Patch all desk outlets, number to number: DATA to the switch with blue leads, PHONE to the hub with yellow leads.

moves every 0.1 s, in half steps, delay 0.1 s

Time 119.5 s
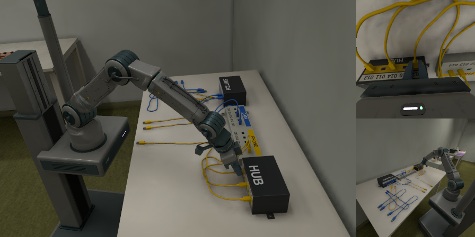C532 R541694456541591501499499600013e447598489

R504500505500498500500
R504500505
R504500502
hold
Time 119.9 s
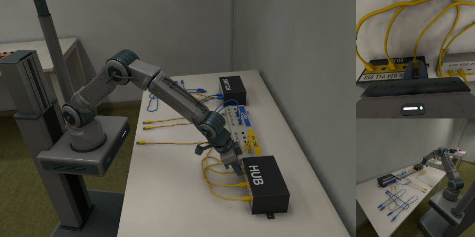C532 R541694456541591501498500600013e447598490

R500500500500500500500 B500500500
hold
hold
hold
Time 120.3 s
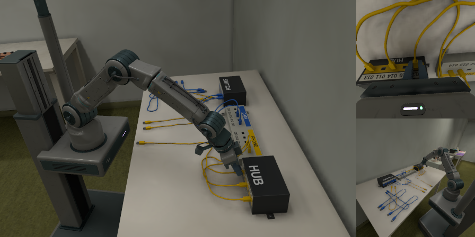C532 R541694456541591501498500600013e447598490

R500500500
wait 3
R500500500500500500510
hold
hold
R492480499
R476450499502500499500
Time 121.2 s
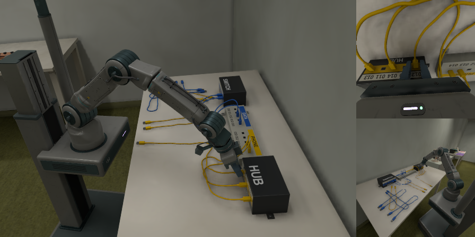C532 R541694456541591501498500600023e447598490

R458422509500500503500
R441410523500500510507
R425430544501502520500
R409464563500502528500
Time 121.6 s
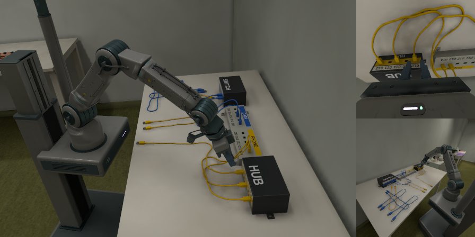C532 R533679458538592501499500600025e439588494

R398492574499502537500
R395502577499504543500
R394506575501504546500
R394508575503504547500
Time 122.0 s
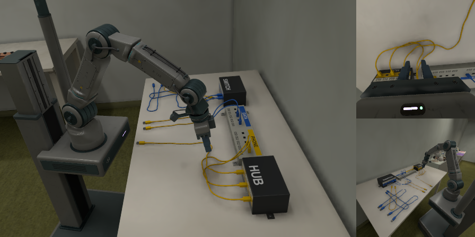C532 R512675473515599500501500600030e431579506

R394510575501504548500
R395508577501504548500
R395508577501504548500
R395508577502502550500
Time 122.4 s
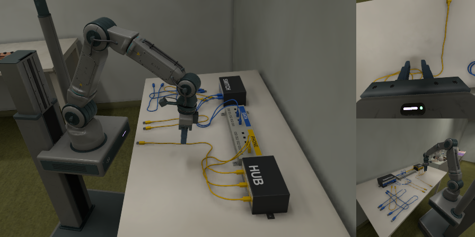C532 R490676489481598501503499600030e428576514

R395508577502502550500
R395508577503504547500
R396514576502504543500
R399526573502502540500
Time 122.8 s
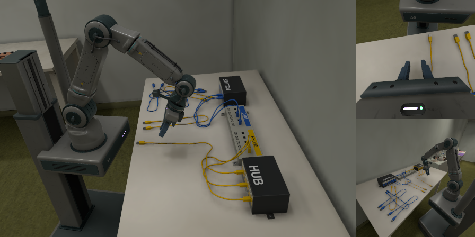C532 R467678505449586503506500600030e428575519

R413540564502502534500
R433554551503502529500
R454554533503502519500
R473546520502502509500
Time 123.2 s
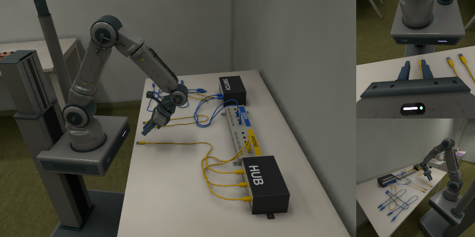C532 R448686518429570505507500600030e433577522

R483530511
hold
hold
hold
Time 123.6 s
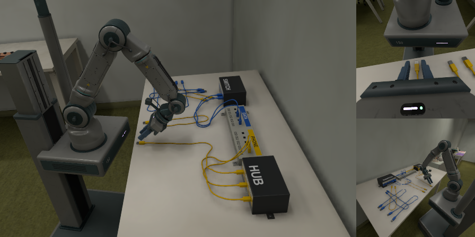C532 R444693521426567506508500600030e438580522

hold
R501520502
R500540503498498501500
R500540503
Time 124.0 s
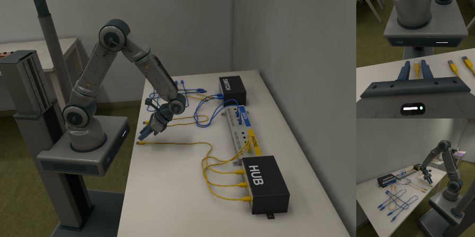C532 R444694521427568506508500600030e439581522

R498528501
R500518500
R500512500
R500506500
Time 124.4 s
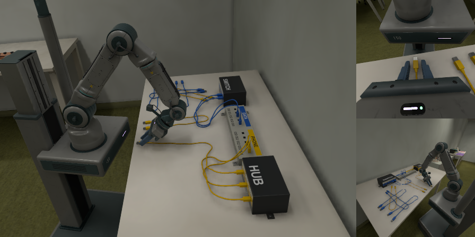C532 R444701522426567505507500600030e444585522

R500502500500500500470
hold
hold
hold
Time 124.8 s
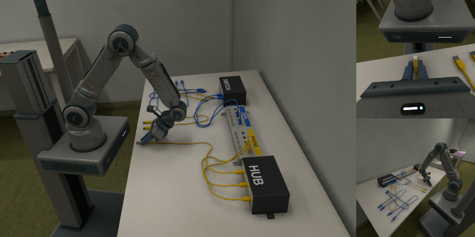C532 R444702522426567505507500600013e445586522

R502494499
R513468497500500497500
R530438493501500494500
R554418489499498483500
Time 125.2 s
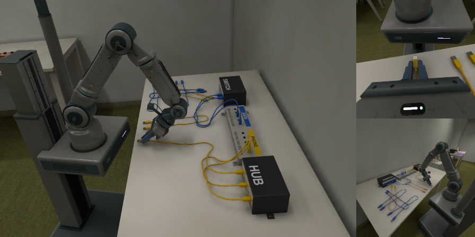C532 R447697521427568505507500600013e443584522

R575412487497498471500
R592422483498498463500
R607442479498498460500
R616460477498498457500
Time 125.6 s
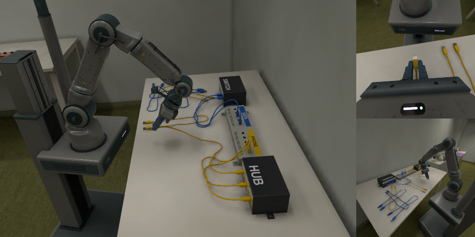C532 R464680518444583503506500600013e430576523

R617470478497498453500
R616474477498498450500
R616474477498498450500
R617476478498498447500
